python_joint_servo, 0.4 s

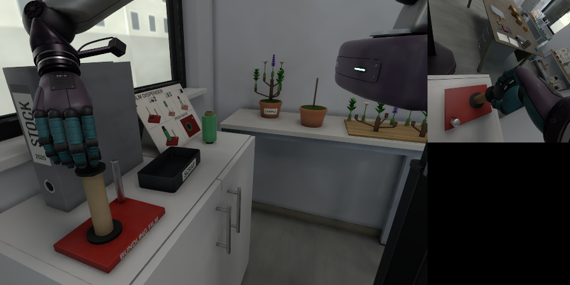R joints 13 73 41 61 -8 74 -118, 574 148 183, -1 0 -100, -65 76 0, 34, tips 13 23 124, 21 72 125, 3 72 125, -13 67 121, -27 69 110. Torso joints 847. Base. Camera 293 467 344, 19 -91 -36, -98 -19 -1
arm.servo_j([0.221, 1.278, 0.709, 1.058, -0.136, 1.290, -2.055])
arm.gripper.move(0.034)
arm.move_thumb(0.013, 0.023, 0.124)
arm.move_index(0.021, 0.072, 0.125)
arm.move_middle(0.003, 0.072, 0.125)
arm.move_ring(-0.013, 0.067, 0.121)
arm.move_little(-0.027, 0.069, 0.110)
torso.move(0.847)
base.move(0.000, 0.000, 0.000)

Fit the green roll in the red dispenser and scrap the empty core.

arm.servo_j([0.252, 1.255, 0.705, 1.117, -0.100, 1.199, -1.979])
arm.gripper.move(0.029)
arm.move_thumb(0.013, 0.022, 0.124)
arm.move_index(0.021, 0.073, 0.125)
arm.move_middle(0.004, 0.073, 0.125)
arm.move_ring(-0.013, 0.068, 0.121)
arm.move_little(-0.027, 0.070, 0.110)
